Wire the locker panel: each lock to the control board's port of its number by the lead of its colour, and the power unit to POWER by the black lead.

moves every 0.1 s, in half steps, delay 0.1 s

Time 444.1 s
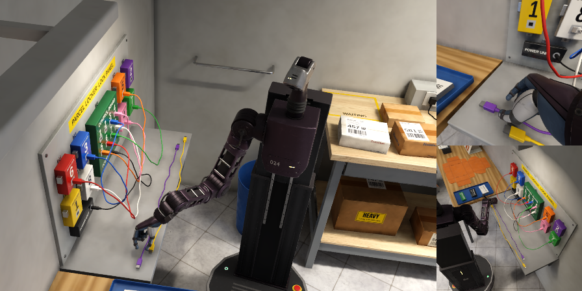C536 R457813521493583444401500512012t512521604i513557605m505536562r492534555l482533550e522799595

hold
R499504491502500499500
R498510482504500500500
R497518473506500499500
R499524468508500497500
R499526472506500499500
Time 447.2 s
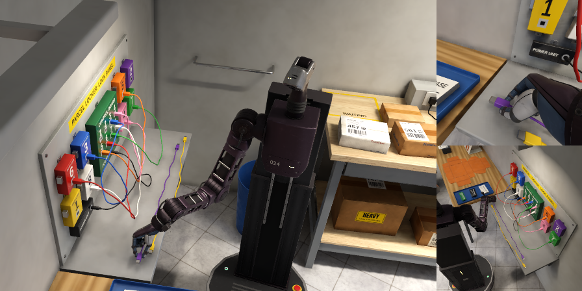C536 R456811514491586449401498514004t513527604i513550606m505537554r492534549l482533544e521798586

R500422526495516522500t501506499i501493498
R498422534494520528500t501508498i501492497r500501500l500501500
R499422536492522529500t501510497i502491497r500501499l500501499
R500420538493524530500t501511496i502490496m500500499
R500420538493526530500t501512496i502488496r500501499e509502499
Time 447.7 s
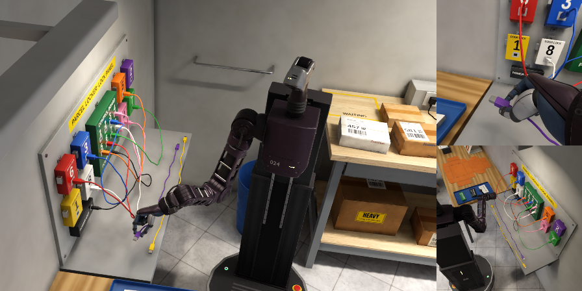C536 R454791523463577448408478532004t514527604i514550605m505538554r492535548l482535544e524799587

R498420539493526530500t501513496i502487495r500501499e519502488
R497422537493526530500e529504475
R498422539493526530500t500513496i501486495e538504462
R500422542494528528500e533500458
R502418548494530525500e530494450
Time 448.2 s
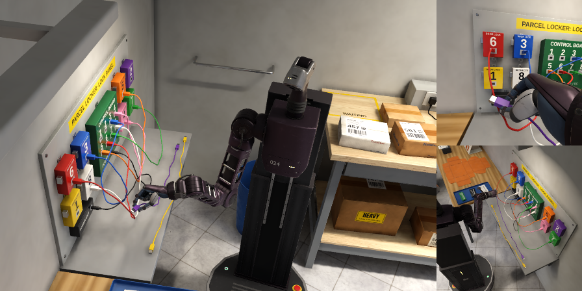C536 R452770534434561456427459554004t513527604i513550605m506538553r492536547l482535543e531799580

R504418556494532520500e522490441
R506416562495534515500e514484435
R508416566496536512500
R506416567495538510500e485470431
R505420568494538509500e479466428
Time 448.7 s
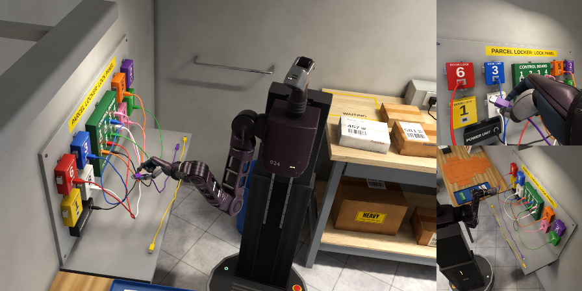C536 R452748551416549477452453574004t513527604i513550605m506538553r492536547l482535543e532795564

R505426568494538506500e476458428
R501444566493536500500e475456433
R494462565489532493500e478450434
R484486564486528485500e477448437
R478504563483528480500e476444442
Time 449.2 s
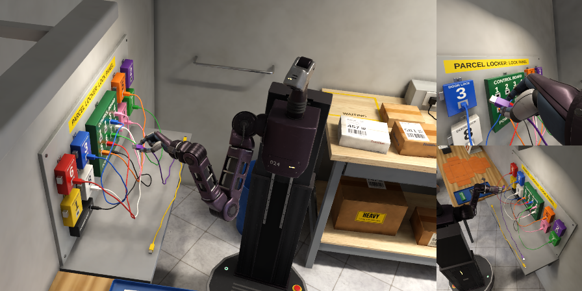C536 R451735569414552498475461589004t513527604i513550605m506538553r492536547l482535543e526783546

R475514562481526477500e473436441
R475518562481524477500e471426443
R475520562481524474500e463418445
R475520562481524474500e455412455
R474520564480524475500e447406465
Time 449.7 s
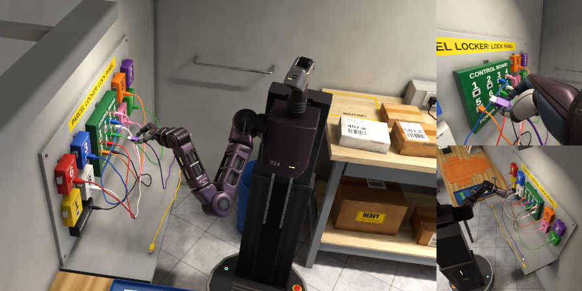C536 R444741585429570506489481598004t513527604i513550605m506538553r492536547l482535543e518763532

R474518564481524477500e441406478
R474518561482524476500e435414494
R472518557484522477500e433420506
R467514549487518482500e436438519
R462508538490514487500t501512496i502488495l500500499e444448523
